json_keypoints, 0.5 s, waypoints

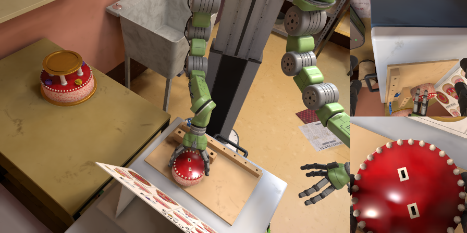R 601 -84 47, 50 3 -87, 5 -100 0, 126, tips 19 -73 146, 18 74 146, -18 70 147, -18 -70 146. L 577 346 114, 10 -58 -81, 95 -19 25, 126, tips 19 74 146, 18 -74 146, -18 -74 146, -18 74 146. Base. Camera 1152 -87 990, -63 -9 -77, -26 96 10
{"right": {"points": [540.8, -86.9, 151.0, 596.7, -10.6, 47.1, 604.6, -156.4, 46.9], "thumb": [18.7, -73.4, 146.5], "index": [18.4, 73.7, 146.3], "middle": [-18.4, 69.8, 146.5], "ring": [-18.4, -70.0, 146.4]}, "left": {"points": [565.5, 414.9, 211.5, 646.5, 332.0, 132.2, 507.6, 359.4, 96.1], "thumb": [18.6, 74.4, 146.3], "index": [18.4, -73.7, 146.4], "middle": [-18.4, -74.1, 146.3], "ring": [-18.4, 74.2, 146.3]}, "base": [0.0, 0.0, 0.000]}

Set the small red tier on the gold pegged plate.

{"right": {"points": [540.7, -87.0, 154.4, 596.5, -18.1, 50.6, 604.6, -148.1, 50.4], "thumb": [18.7, -59.2, 150.7], "index": [18.4, 52.7, 151.9], "middle": [-18.4, 48.0, 151.0], "ring": [-18.4, -47.4, 150.9]}, "left": {"points": [566.1, 413.9, 212.1, 646.4, 330.9, 132.1, 507.4, 358.8, 96.9], "thumb": [18.6, 74.8, 146.4], "index": [18.4, -73.7, 146.5], "middle": [-18.4, -73.6, 146.2], "ring": [-18.4, 73.7, 146.1]}, "base": [0.0, 0.1, 0.000]}
